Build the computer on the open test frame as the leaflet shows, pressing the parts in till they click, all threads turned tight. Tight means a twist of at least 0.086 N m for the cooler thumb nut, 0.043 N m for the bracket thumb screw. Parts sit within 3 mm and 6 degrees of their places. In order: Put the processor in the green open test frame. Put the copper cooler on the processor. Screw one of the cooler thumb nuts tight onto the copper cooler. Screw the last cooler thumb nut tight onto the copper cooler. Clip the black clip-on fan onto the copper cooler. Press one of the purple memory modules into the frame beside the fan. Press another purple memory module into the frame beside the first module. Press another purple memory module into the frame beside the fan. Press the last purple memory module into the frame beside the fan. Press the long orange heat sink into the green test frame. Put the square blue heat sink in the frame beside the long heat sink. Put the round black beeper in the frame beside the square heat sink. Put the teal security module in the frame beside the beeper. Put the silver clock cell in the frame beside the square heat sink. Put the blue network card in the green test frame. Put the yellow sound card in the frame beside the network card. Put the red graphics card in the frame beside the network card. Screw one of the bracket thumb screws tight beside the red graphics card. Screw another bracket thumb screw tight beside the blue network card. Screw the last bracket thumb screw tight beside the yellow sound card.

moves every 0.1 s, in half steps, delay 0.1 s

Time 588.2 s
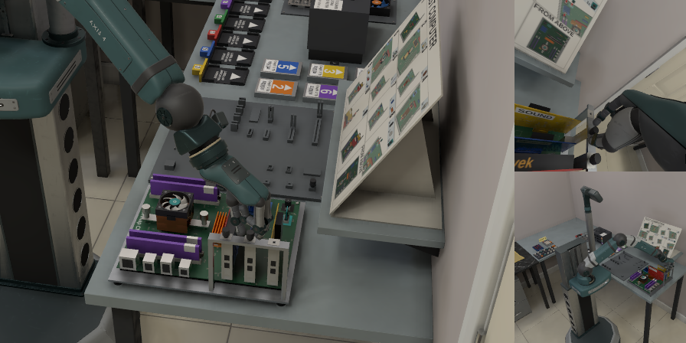C537 R499724506507600495580491440005t509532625i522561626m507544570e409628567

Rt503509499i498491498
Rt509511498i495489497
Rt511507499
Ri496493498
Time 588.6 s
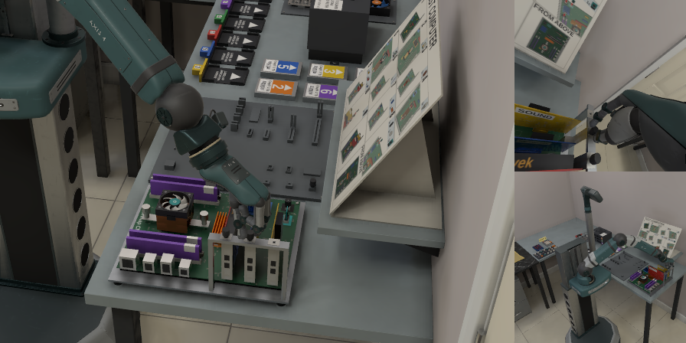C537 R499724505507600495580491440000t506540625i525554625m507544570e409628567

Ri496493497
Rt510507498
Rt511508497i497493496
R497500499i496492496
Rt512509497
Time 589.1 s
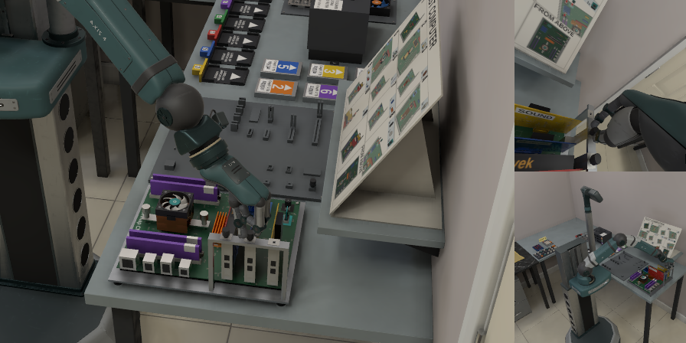C537 R499724506507600495580491440000t507539624i522555625m507544570e409628567

Rt513509497i497491497
Rt514510497
Rt511509498
Rt509504499i500494498
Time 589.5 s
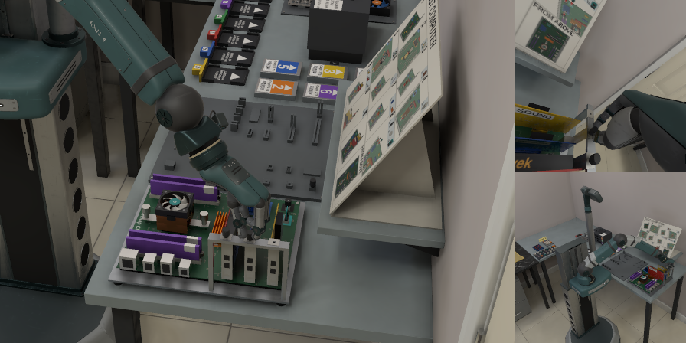C537 R498724505507600495580491440000t510539624i517557626m507544570e409628567

Rt508496500i499502499
Rt508492501i499506500
Rt506494501
hold
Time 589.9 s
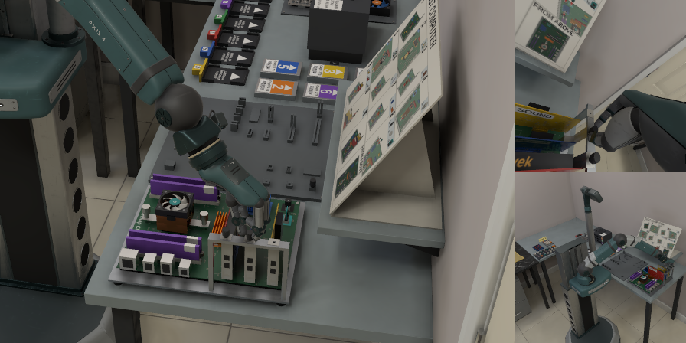C537 R498724505507600495580491440005t516533624i516561625m507544571e409628567

Rt499499500
Rt498499500i501500500
Rt500499500i500499500
Rt499500500i499500500m500500502
hold
Rt499500500m500500502
R501488504m499500502
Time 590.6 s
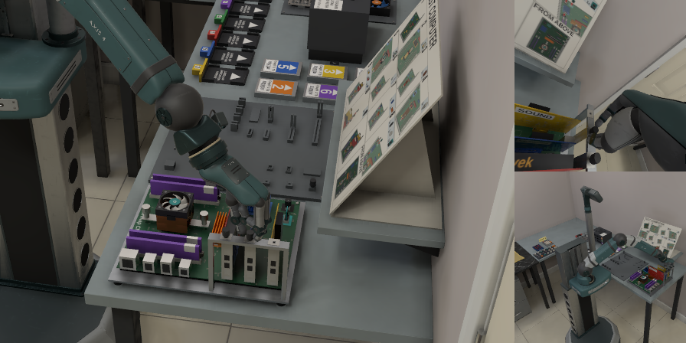C537 R498724505507600495580491440008t515531625i515563626m507544572e409628567

R504470511500498500500
R512474538498494501500
R521502573497488499500
R531526597497484497500
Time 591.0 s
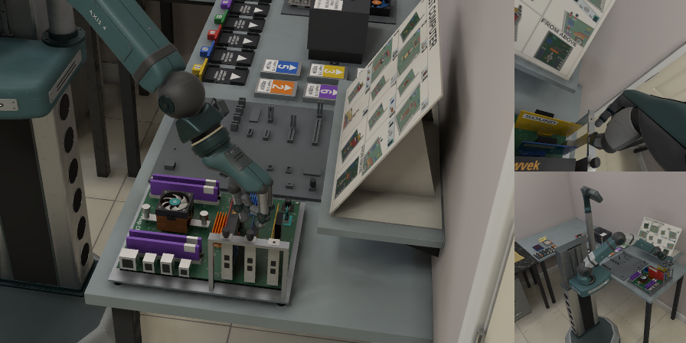C537 R500720511508600495582491443008t515531625i515563626m506544574e408625570

R533534605499482496500
R533534605499482496500
R534536607499482496500
R534536607499482496500
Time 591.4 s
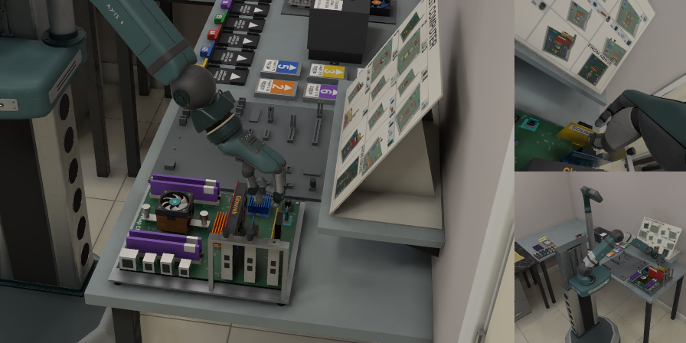C537 R507727531511599494588488454008t515531625i515563626m506544574e412624577

R534536607499482496500
R534534607499482496500
R534536609499482498500
R534536609499482496500
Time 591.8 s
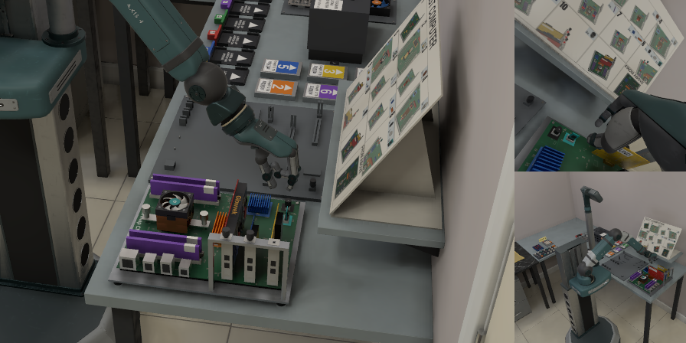C537 R514734553514599494593485466008t515531625i515563626m506544574e417626584

R534534607499482496500
R531532599499482496500
R528528590499484496500
R522522571501488497500
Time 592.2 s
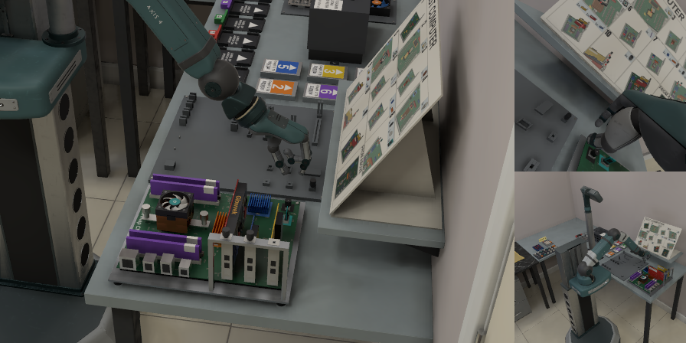C537 R520741573517598495596482478008t515531625i515563626m506544574e423630592

R514516550501492497500
R507508529
R502504514
hold
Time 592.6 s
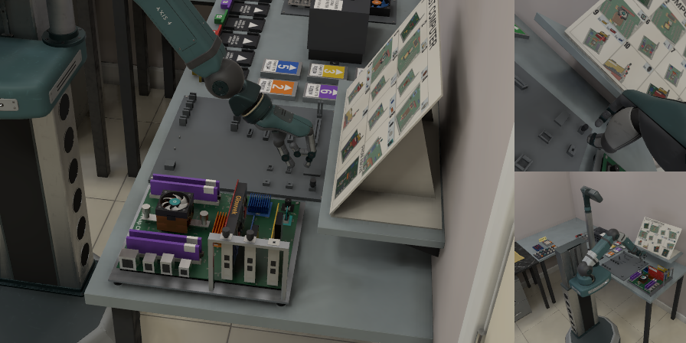C537 R523744582518598496597481483008t515531625i515563626m506544574e425633596

hold
R502502499
R514516498t500497500i500503500
R526532496
R530542495t500498500
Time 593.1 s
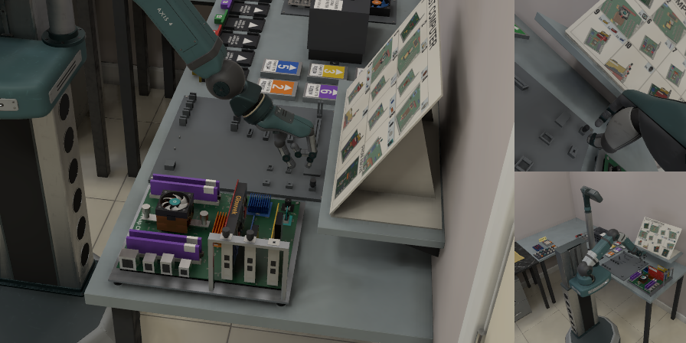C537 R524745582519598497597481483008t515530625i515563626m506544574e426635596

R528540495i500501500m500499500
R522532497
R515524500
R506512500
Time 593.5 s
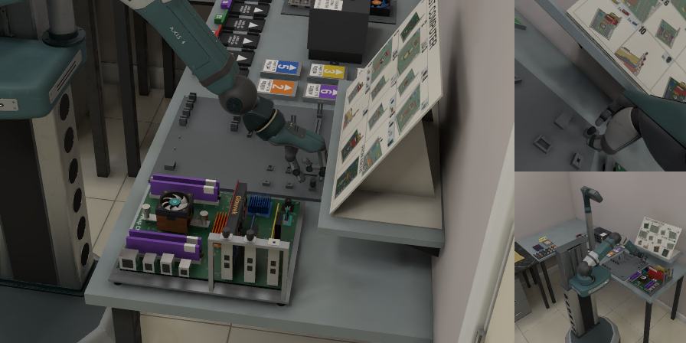C537 R530753581518598497597482483011t515528625i515565626m506544574e431644595

hold
R500498500
hold
Rt500506500i500494500
hold
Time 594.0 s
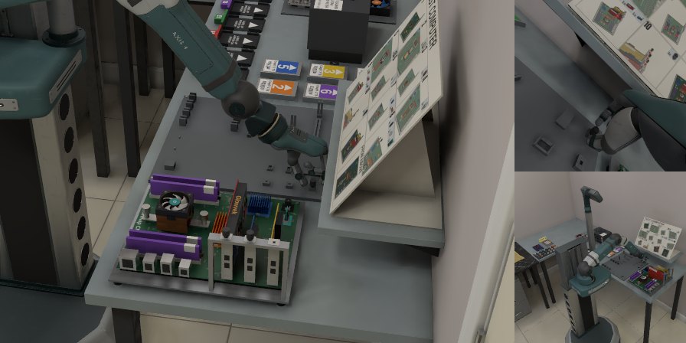C537 R531755581519598497597481483009t515529625i516564626m506543574e431646595

Rt500506500i500494500
Rt500505500i501494500
Rt500502499i500497499
Rt501505498i501494498m500500499
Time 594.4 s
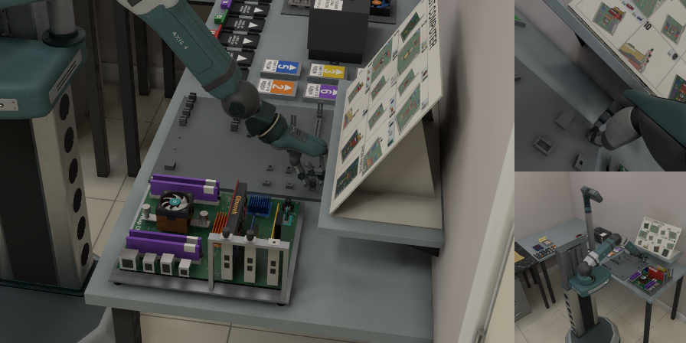C537 R531755581519598497597481483002t515534625i516559626m506543574e431646595

Rt501509496i501491496m500500497
Rt501512496i502490496
Rm500500497
Rt501511497m500500497
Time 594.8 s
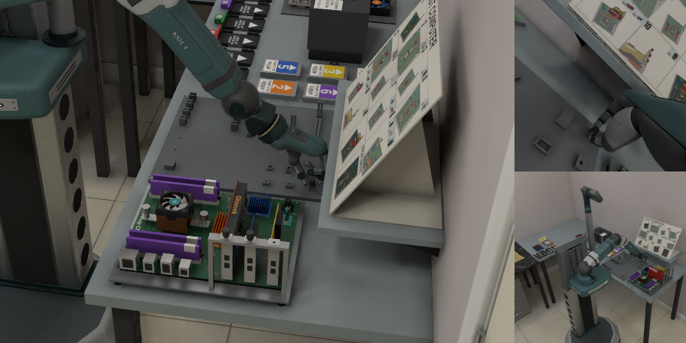C537 R531755581519598497597481483001t515534624i516557625m506544571e431646595

Ri501491497m500500497
Rm500500497
hold
R499496498m500500497
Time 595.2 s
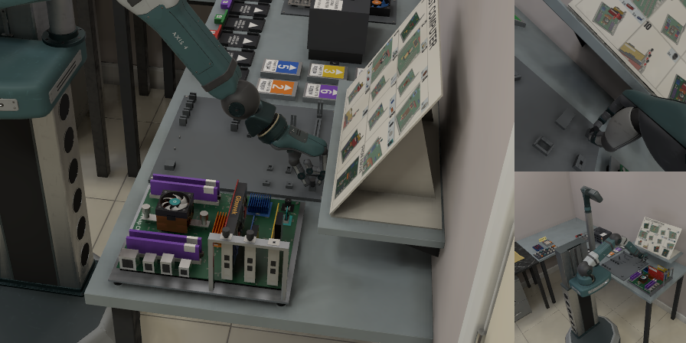C537 R531755581519598497597481483001t515534624i516557625m506544568e431646595

R494482487500502500500
R487464471500504500500t502511497m500500497
R474452445500510500500
R468446424500514500500m500501498
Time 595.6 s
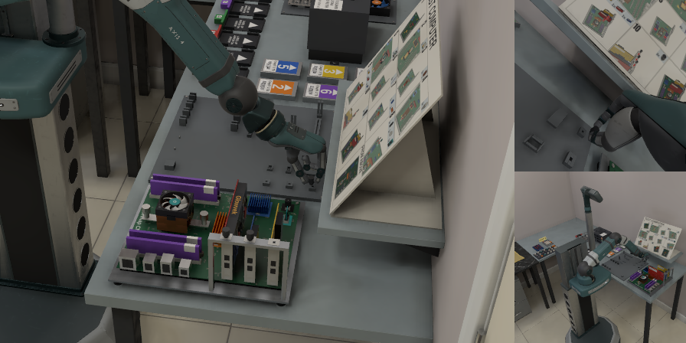C537 R528749575519598496596481479001t515535624i516557625m506544565e429641593

R467440416501514502500
R473432416501514504500
R478424419501514504500
R483420419501512504500
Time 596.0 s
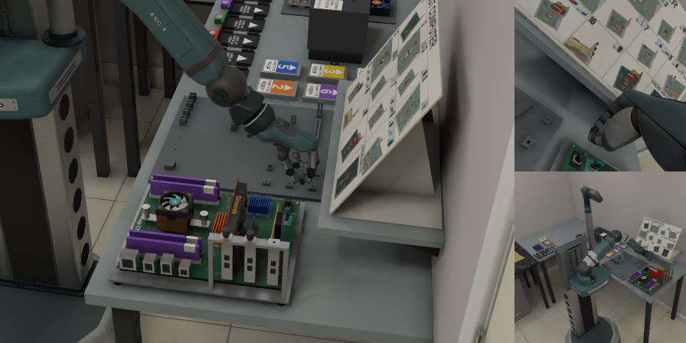C537 R523735559517598495594483469002t515535624i516557625m506545564e422631587

R484424417500512506500
R483432413502514506500
R480444404502516506500
R476456398501516504500
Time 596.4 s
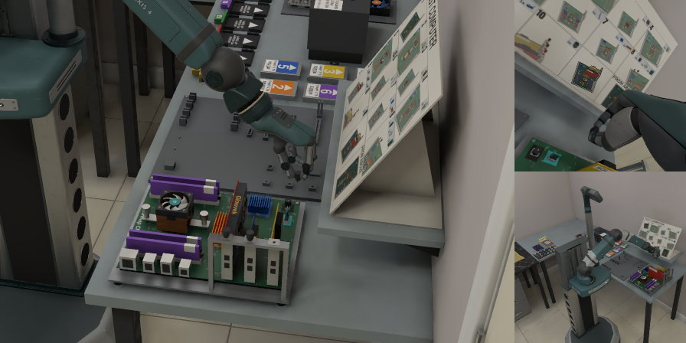C537 R519721541513599495591486460002t515535624i516557625m506545564e416626582

R472474393501516504500
R470484392501516504500
R467492391501516504500
R469496395501516504500
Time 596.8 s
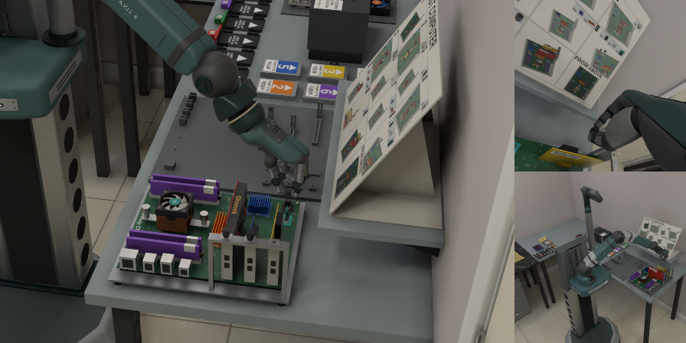C537 R514717522509599495587489451002t515535624i516557625m506545564e414628576

R472504406501514504500
R478512423501512502500
R486520454
R492524482
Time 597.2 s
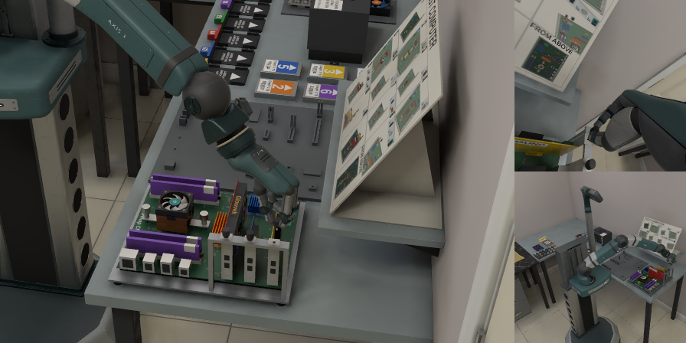C537 R509718505507600495582492443002t515535624i516557625m506545564e413633568

R497518499
hold
R500500500
hold
R500500500
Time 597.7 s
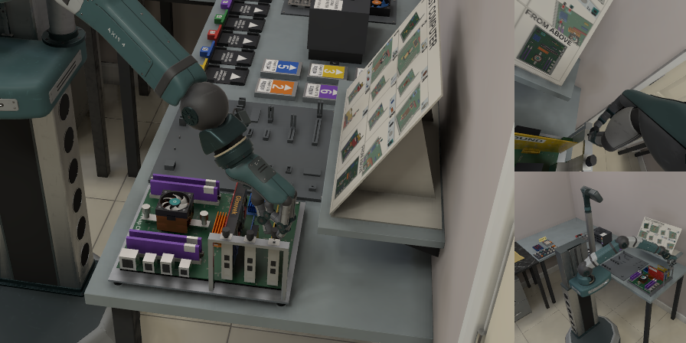C537 R509721504507600495582491443002t515535624i516557625m506545564e414635566

R499504498
R499506498
R499506498
R500504500
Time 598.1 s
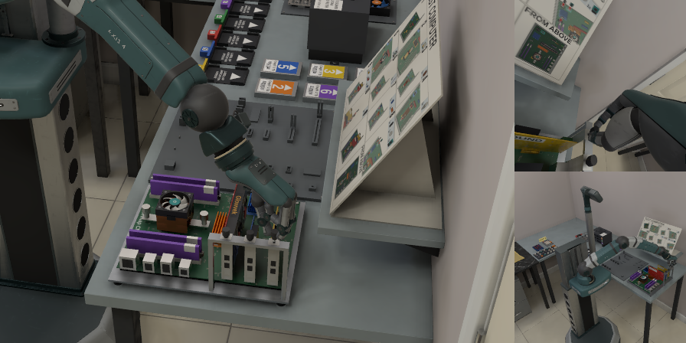C537 R509722504507600495582491443002t515535624i516557625m506545564e414635566

R500504500
R500504500
R500504500
R500502500
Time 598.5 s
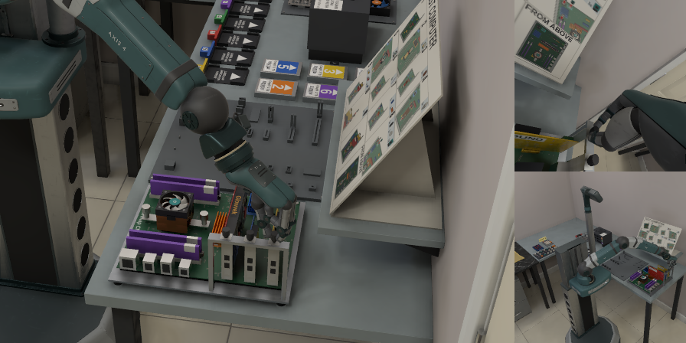C537 R509723504507600495582491443002t515534624i516557625m506545563e414636566

R500502500
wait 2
Rt501505498i501495498m500500501
Rt500496500i500504500m500500502
Rt498496500i501505500m500500503
Rt495498500i505503500m500500503
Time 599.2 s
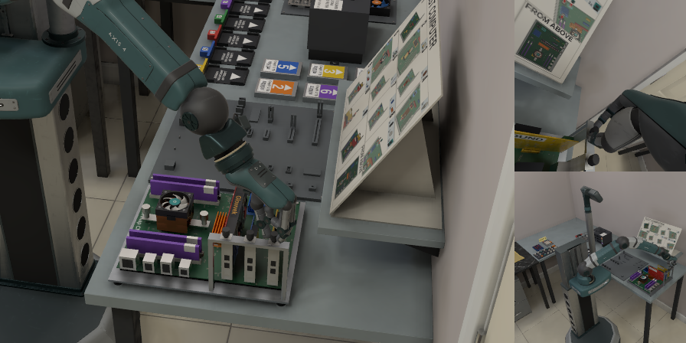C537 R509724503507600495582491443005t515532624i516558625m506545565e414636566

Rt491501500i509499500
R500500500502502499500t490505500i510495500m500500502
Rt493506500i506494500
R500500500500500500500t500508500i500493499
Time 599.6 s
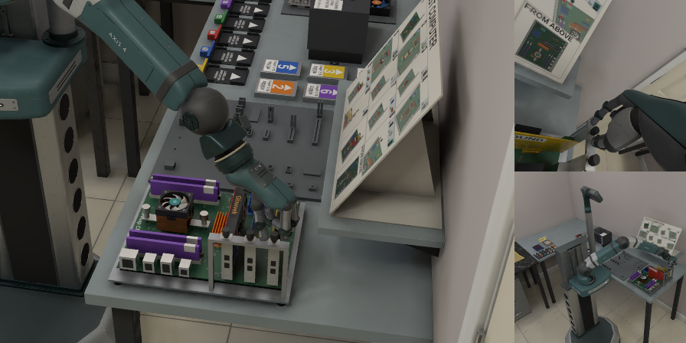C537 R509724504507600495581491442003t505533624i527558625m506545568e414636566

Rt507510499i496490498m500500501
Rt509511498i494489496
Rt510506499i496493498m500500501
hold
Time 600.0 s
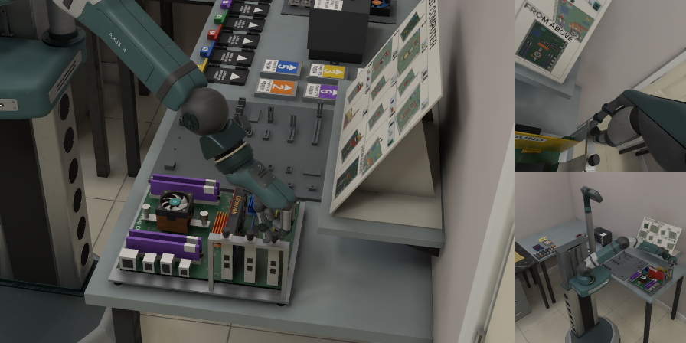C537 R509724504507600495581491442000t506539624i524552625m506545569e414636566

Rt510506498i497494497m500500501
Rt510508498i497493496
Rt510509497i496492496
Rt510510497
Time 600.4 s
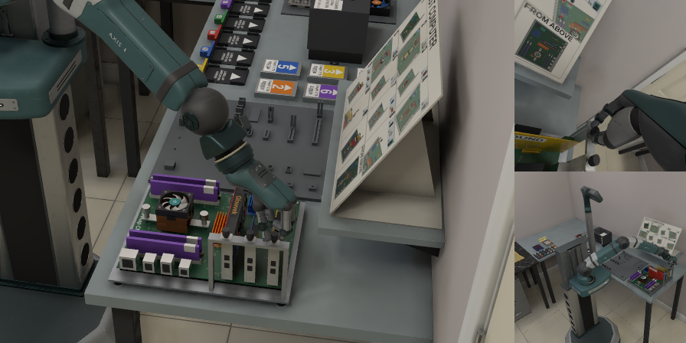C537 R509724504507600495581491442000t508536625i522554625m506545570e414636566

Ri497491496
Rt509511496
Rt508512496
Rt504499500i499502500
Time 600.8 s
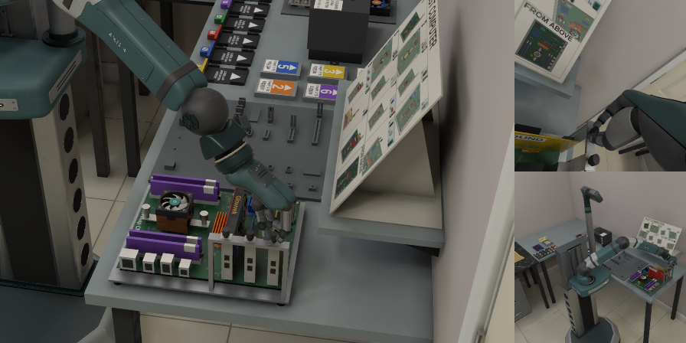C537 R509724503507600495581491442001t513534625i517556625m506545570e414636566

Rt503496500i499505500
Rt502496500i499505500
Rt498497500i502503500
Rt492500500i507500500
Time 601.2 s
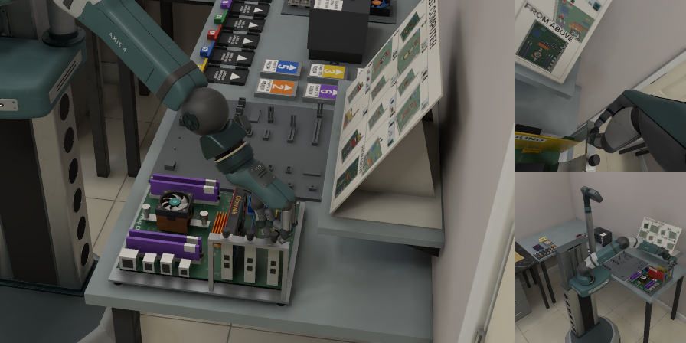C537 R509724504507600495581491443008t515530625i516561625m506545570e414636566

Rt489504500i510496500
Rt490506500i509495500
Rt497507499i504494499
Rt504509499i498491498
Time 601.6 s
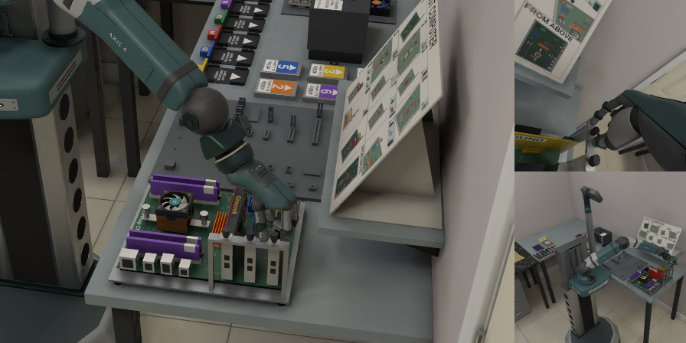C537 R509724504507600495581491442001t503535625i527556625m506545570e414636566

Rt509511498i494488497
Rt510507499i495492498
hold
Rt509507499
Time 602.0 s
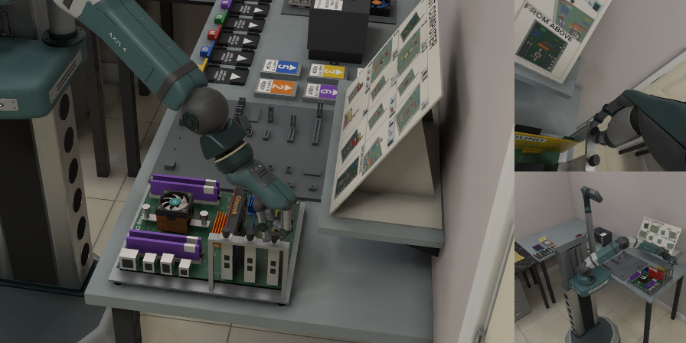C537 R509724504507600495581491442000t507537624i523553625m506545570e414636566

Rt510508498i497493497
Ri496493496
Rt510509497
Rt510510497i497491496
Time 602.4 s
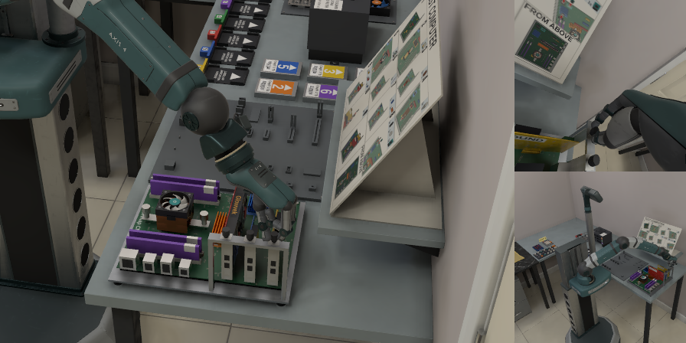C537 R509724504507600495581491442000t509536625i520555625m506545570e414636566

Rt509511496
Rt508512496
Rt503500500i499501500
Rt502497500i499503500
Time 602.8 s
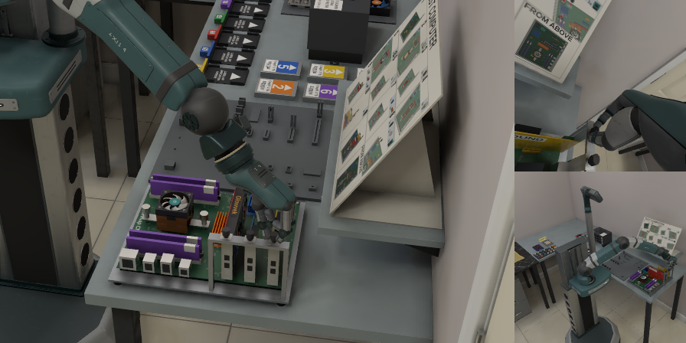C537 R509724503507600495581491442002t514534625i516556625m506545570e414636566

Rt502496500i499505500
Rt500497499i501504499
Rt494499500i505502500
Rt490503500i510498500
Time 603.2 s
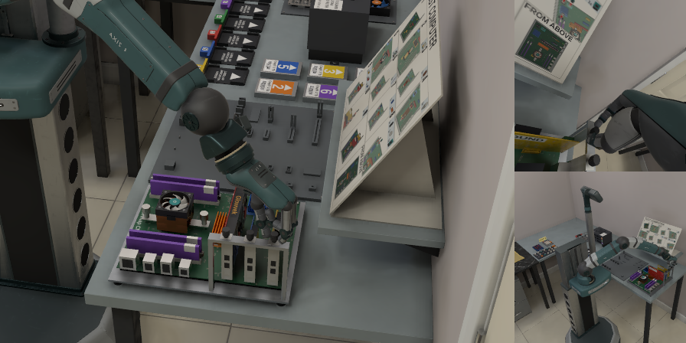C537 R509724504507600495581491442008t515530624i517561625m506545570e414636566

Rt489506500i510495500
Rt494507500i506494500
Rt501508499i499492499
Rt507510498i495489497
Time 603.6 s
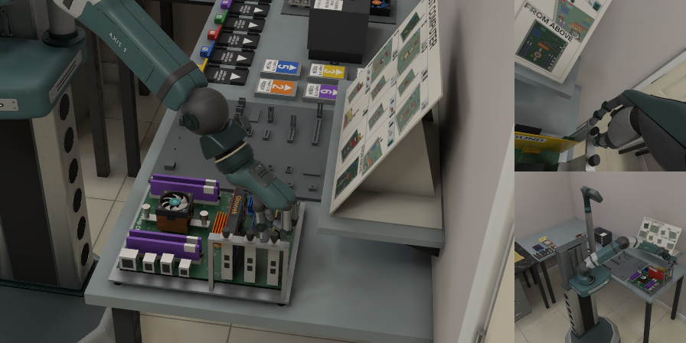C537 R509724504507600495581491442000t504536625i527556625m506545570e414636566

Rt509511498i494489496
Rt510506499i496493497
hold
Rt510507498i498493497
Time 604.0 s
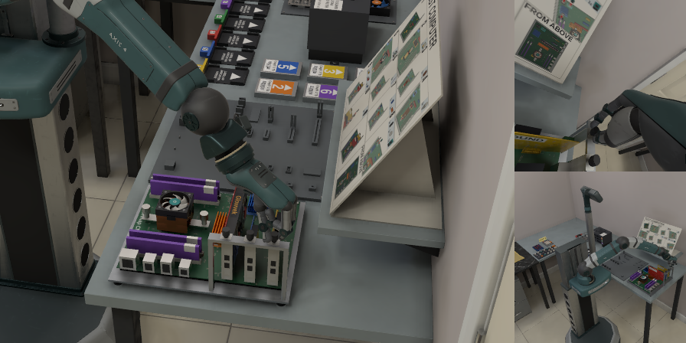C537 R509724504507600495581491442000t507538625i523553625m506545570e414636566

Rt510508498i497492497
Rt510509497i497492496
Ri497491496
Rt509511496i497490496
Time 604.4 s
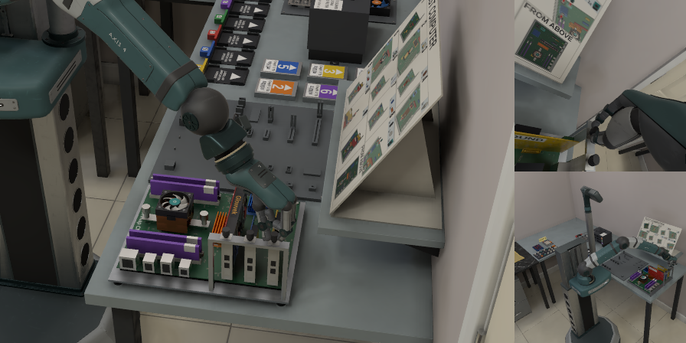C537 R509724503507600495581491442000t510535625i520555625m506545570e414636566

hold
hold
Rt503499500i500502500
Rt502496500i499505500
